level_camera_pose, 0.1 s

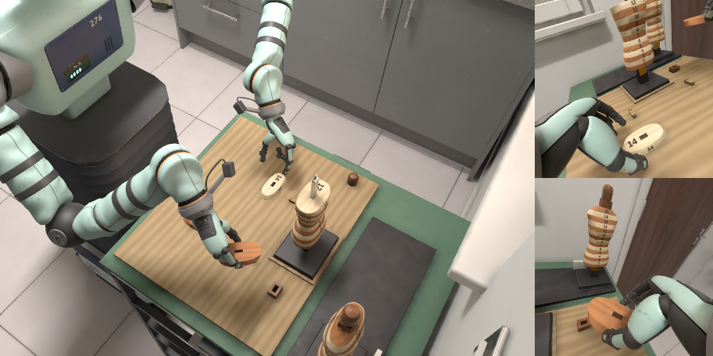R -61 820 402, 45 89 5, 12 -1 -99, 26, tips 13 12 104, 14 63 105, 6 38 53. L 12 917 683, -27 89 -37, -82 -1 58, 34, tips 13 -7 105, 13 -72 106, 6 -36 63. Base. Camera 983, 0 82 57, 100 1 0
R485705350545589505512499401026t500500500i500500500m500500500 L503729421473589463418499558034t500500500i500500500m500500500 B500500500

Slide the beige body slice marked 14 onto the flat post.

R489698352543589512528500404010t501516497i501484496m500500501 L503729421473589463418499558035
